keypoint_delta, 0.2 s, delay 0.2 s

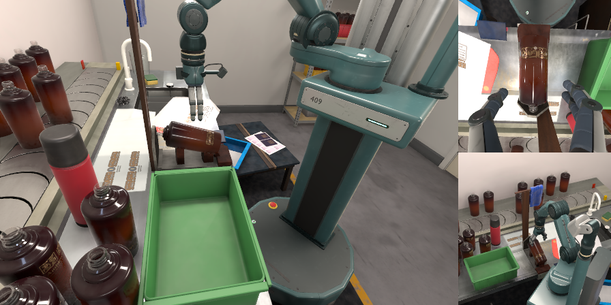R -76 301 623, 1 100 0, 26 0 -97, 81, tips 0 -48 123, 10 48 124, -10 48 124. Camera 492, 5 58 81, 100 -8 0

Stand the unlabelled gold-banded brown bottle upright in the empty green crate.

R490534501506500509493500490t500495499i500504499m500504499
